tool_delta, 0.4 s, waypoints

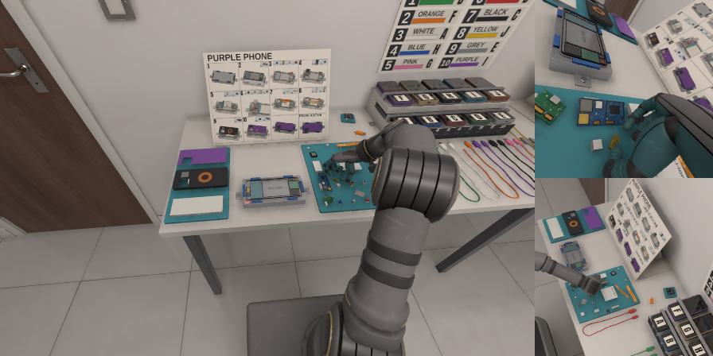R 212 542 488, -9 99 -15, -79 2 61, 14, tips 14 21 91, 14 58 92, 5 36 62. Base. Head -5 48. Camera 557, 0 74 67, 100 0 0

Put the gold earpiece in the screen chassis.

R501501510500500498499t500500500i500500500m500501500 B500500500 E499500
